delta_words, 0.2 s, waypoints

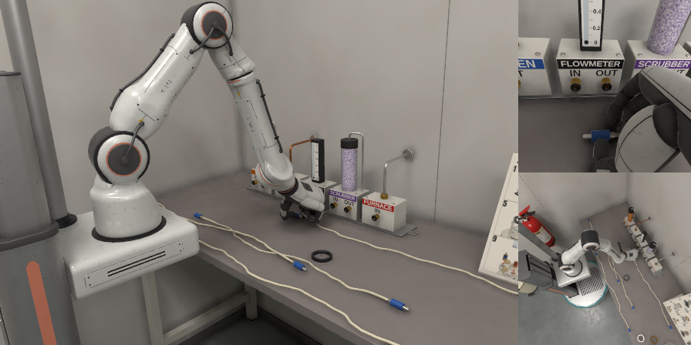R 100 546 1295, -17 88 45, 94 1 33, 13, tips 24 42 154, 25 90 156, 9 62 106, -14 57 94, -31 56 84. Base. Camera 549, -2 29 96, 100 5 0

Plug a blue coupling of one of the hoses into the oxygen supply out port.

R down 8 tipaway 0 open 1t500500500i500500499m500500500r500500499l500500500 B500500500
